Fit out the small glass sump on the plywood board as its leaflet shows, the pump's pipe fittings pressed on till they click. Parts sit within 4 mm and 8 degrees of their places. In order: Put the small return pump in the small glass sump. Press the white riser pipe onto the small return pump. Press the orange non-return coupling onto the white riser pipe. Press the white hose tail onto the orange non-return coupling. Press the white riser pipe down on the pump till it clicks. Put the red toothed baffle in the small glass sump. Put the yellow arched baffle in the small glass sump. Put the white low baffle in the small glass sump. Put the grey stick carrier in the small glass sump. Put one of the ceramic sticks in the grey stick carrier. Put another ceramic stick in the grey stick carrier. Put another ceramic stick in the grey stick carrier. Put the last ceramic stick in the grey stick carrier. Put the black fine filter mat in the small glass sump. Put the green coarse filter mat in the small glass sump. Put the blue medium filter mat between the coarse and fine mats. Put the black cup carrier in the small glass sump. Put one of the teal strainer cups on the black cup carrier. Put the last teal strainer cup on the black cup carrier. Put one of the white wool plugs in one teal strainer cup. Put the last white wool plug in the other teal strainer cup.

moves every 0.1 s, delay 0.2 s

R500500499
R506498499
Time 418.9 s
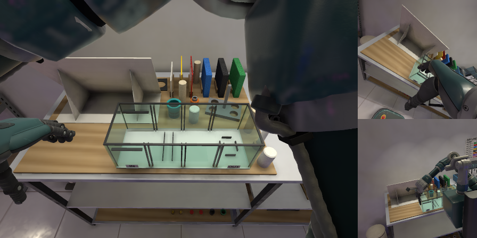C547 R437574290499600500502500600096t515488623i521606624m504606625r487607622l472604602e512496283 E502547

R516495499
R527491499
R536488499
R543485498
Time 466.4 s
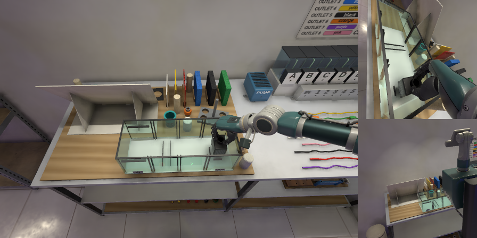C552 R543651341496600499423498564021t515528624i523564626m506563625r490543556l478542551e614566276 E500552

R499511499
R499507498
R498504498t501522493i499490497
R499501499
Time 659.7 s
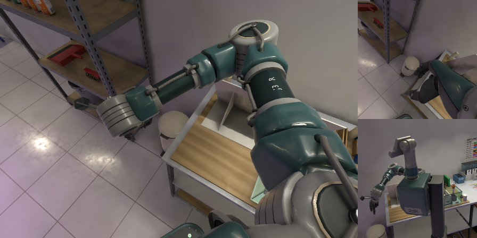C554 R467624333480598496527510596045t515517624i524577626m506577625r490540566l478539560e548558337 E472554

R532500541501508497500e530491494
R532500540501507497500
R534500539501508497500
R535499539501508497500
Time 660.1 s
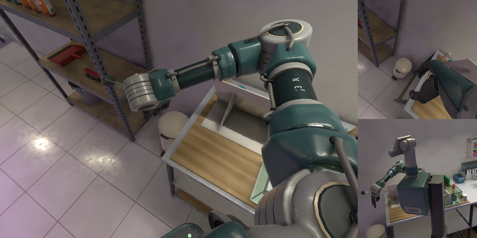C554 R481624351483599499538508592045t515517624i524577626m506577625r490540566l478539560e561555334 E472554

R535500538500508497500e522498492
R536500538500508497500e518496493
R537500537501508497500e516497493
R538501536501507497500e516498493
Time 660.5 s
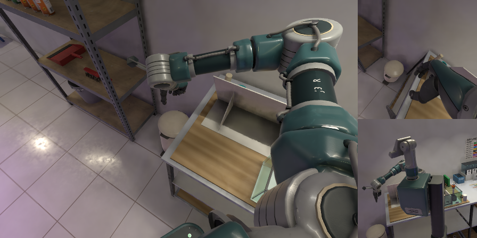C554 R496625368487599500548506587045t515517624i524577626m506577625r490540566l478539560e570554331 E472554

R539500535501507497500
R540499534500508497500
R540500534500508498500
R541500533500507498500
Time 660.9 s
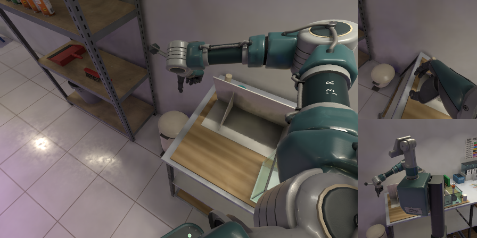C554 R513625384492600501558504582045t515517624i524577626m506577625r490540566l478539560e575554328 E472554

R542500532501507497500e506500497
R542499531501507497500e503499498
R543499530500506498500e502501499
R544500529500506498500e500501501
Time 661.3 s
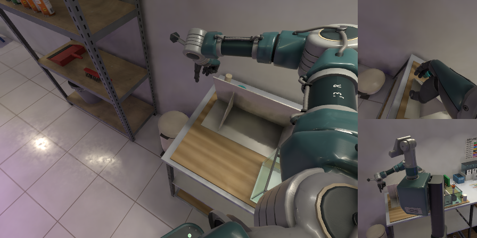C554 R530626399495600502566502575045t515517624i524577626m506577625r490540566l478539560e578554327 E472554

R545502528500506497500
R542504527500505498500
R537511523500504498500
R530517517501504498500
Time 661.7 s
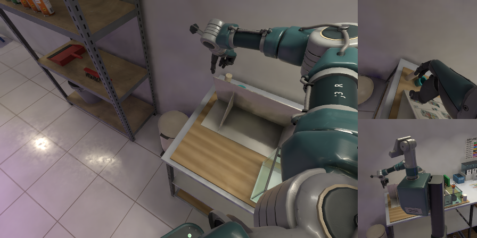C555 R549626411499600500572501569045t515517624i524577626m506577625r490540566l478539560e577555327 E472554

R518521509501503499500
R508521503
R502516500
R500509499501501499500
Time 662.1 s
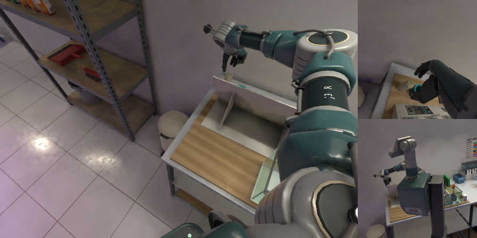C555 R560634418500600500576500566045t515517624i524577626m506577625r490540566l478539560e574560328 E472554

R500504498
R500502498
hold
hold
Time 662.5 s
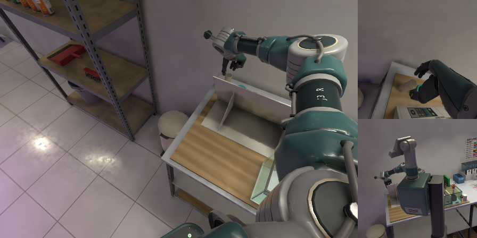C555 R561638419501600501576499565045t515517624i524577626m506577625r490540566l478539560e573561328 E472554

hold
R499499498
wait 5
R500498498
hold
hold
R500499498
hold
hold
hold
hold
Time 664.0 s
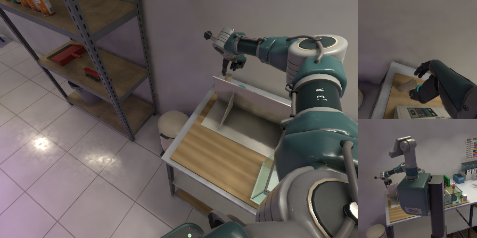C555 R561638418501600501576499565045t515517624i524577626m506577625r490540566l478539560e573561328 E472554

hold
R503505498
R505511498499499500500
R504514498
R501513498e492505503
R500511498
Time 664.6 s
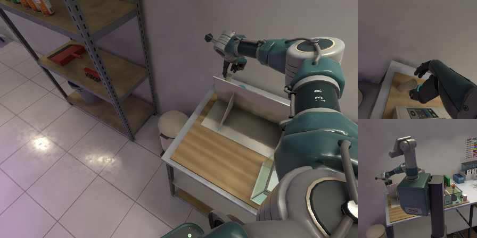C555 R563642418501600500576500565045t515517624i524577626m506577625r490540566l478539560e573563329 E472554

R499507498
R499503498
hold
R500499498
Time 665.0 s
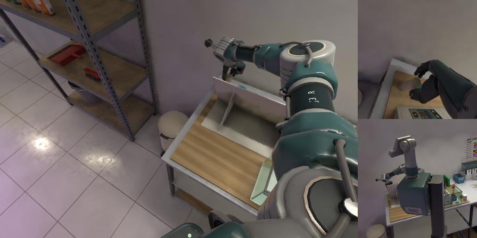C555 R563647418501600500576500565045t515517624i524577626m506577625r490540566l478539560e571565329 E472554

Rt500503500i500496500m500497500
Rt500505500i500494500m500495500
Ri500494500m500495500
Rt500504500i500494500m500495500
Rt500503500i500494500m500495500
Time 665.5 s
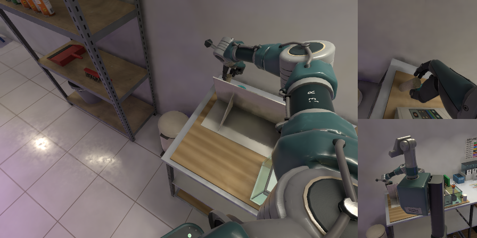C555 R563647418501600500576499565036t515521624i524571626m506572625r490540566l478539560e571565329 E472554

Rt500503500i500494500m500495500
Rt500504500i500494500m500495500
Rt500499500i500499500m500495500
Rt500501500i500497499m500499500
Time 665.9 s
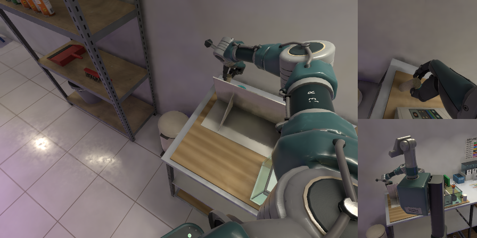C555 R563647418501600500576499565028t515523624i524565626m506566626r490540566l478539560e571565329 E472554

Rt501508498i499495498m500498498r500500499l501500499
Rt501514497i499493498m500496498r500500497l501500497
Rt501514497m500495498
Ri499493498r500500497l501500497
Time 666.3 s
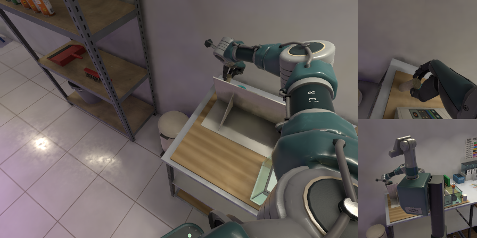C555 R563647418501600500576499565026t515524624i524564625m506565625r490540565l479539559e571565329 E472554

Rr500500497
Rt502513497i499492498m500494498r500500497l500500498
Rr500500497l500500498
Rt502514497r500500497l500500498
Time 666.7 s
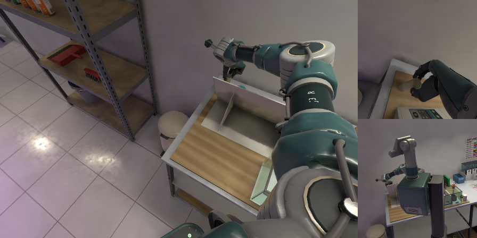C555 R563647418501600500576499565026t515524624i524564625m506565625r491540561l479539555e571565329 E472554

R500497498i498492498l500501498
R500492498t502515497r499501498l500501498
R500485498
R499475498500502500500r500501499l500501499
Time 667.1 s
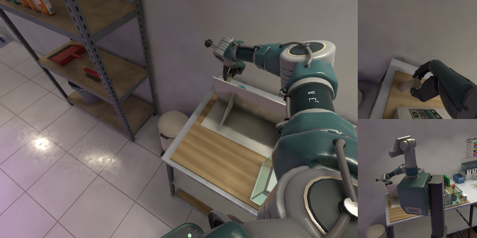C555 R563646418501600500576499565025t515524624i524564626m507565625r490540558l479540553e572564329 E472554

R499466499500505500500t502515496i498491497m499493497r500501499l500501499
R499457499500507500500t502517496i498490497
R500451498500509500500r500501499l500501499
R500447498500510500500r500501499e498480502
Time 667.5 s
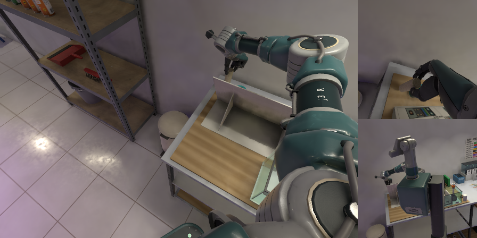C555 R563633418501600500579499561025t515525624i524564626m506565625r490541557l478541551e574559328 E472554

R500448498500511500500r500502499
R499455498500509500500
R499464498500506500500
R500473499500504500500
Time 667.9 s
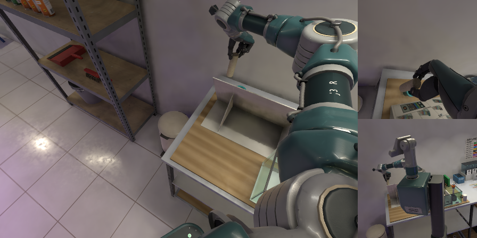C555 R563615418500600500587500550025t515525624i524564626m506565625r490543556l478542551e574553328 E472554

R500481499500503500500
R499490498
hold
hold
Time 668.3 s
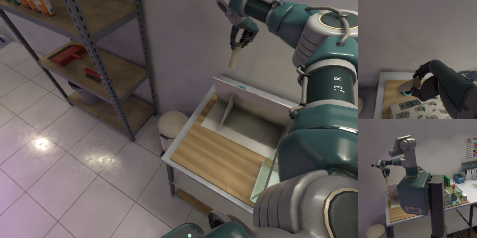C555 R563605418500600500589500545025t515525624i524564626m506565625r490543556l478542551e573549329 E472554

hold
B497498498
B488492492
B475484483
B462476475
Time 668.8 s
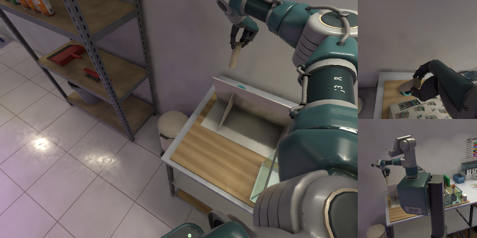C555 R563605418500600500589500545025t515525624i524564626m506565625r490543556l478542551e575549328 E472554

B454471469
B450469467
R497498499t501517495 B450469468
B454472471
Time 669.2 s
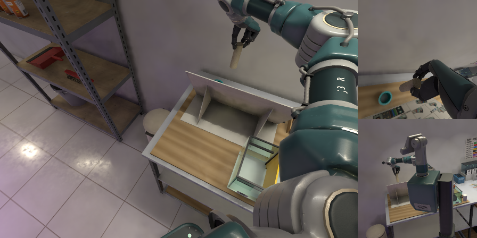C555 R564605418500600500590500545025t515525624i524564626m506565625r490543556l478542551e574549328 E472554

B463477476
B474484483
B487492491
B494495495
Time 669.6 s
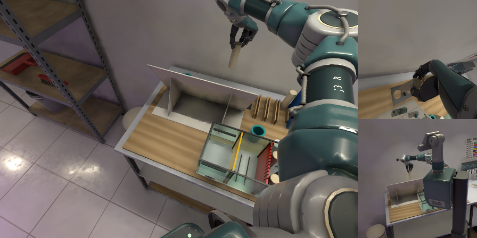C554 R562604419500600500589500545025t514525624i524564626m506565625r490543556l478542551e571549330 E472554

B490490492
B478479483
B466469474
B458463468
